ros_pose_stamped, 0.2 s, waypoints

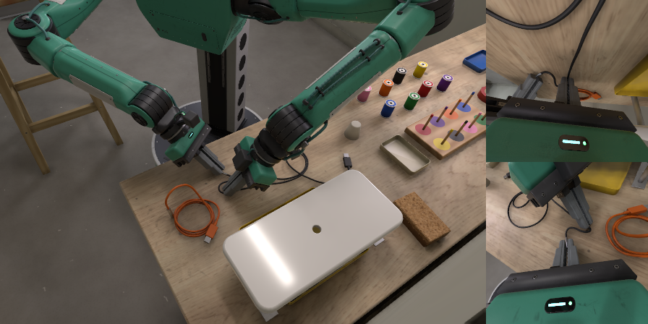R 525 312 17, -3 73 -68, 100 3 -1, 4. L 566 363 16, 38 -44 -81, 76 65 0, 2. Camera 956 550 664, -58 -23 -78, -41 91 3
right_pose: {position: {x: 0.5246, y: 0.3124, z: 0.0169}, orientation: {x: -0.640, y: -0.656, z: -0.274, w: 0.292}}
right_gripper: {position: 0.0043}
left_pose: {position: {x: 0.5656, y: 0.3632, z: 0.0156}, orientation: {x: 0.395, y: 0.866, z: -0.129, w: 0.276}}
left_gripper: {position: 0.0021}

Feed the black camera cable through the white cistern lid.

right_pose: {position: {x: 0.5318, y: 0.3024, z: 0.0173}, orientation: {x: -0.635, y: -0.661, z: -0.271, w: 0.294}}
right_gripper: {position: 0.0002}
left_pose: {position: {x: 0.5626, y: 0.3653, z: 0.0163}, orientation: {x: 0.431, y: 0.849, z: -0.141, w: 0.271}}
left_gripper: {position: 0.0000}
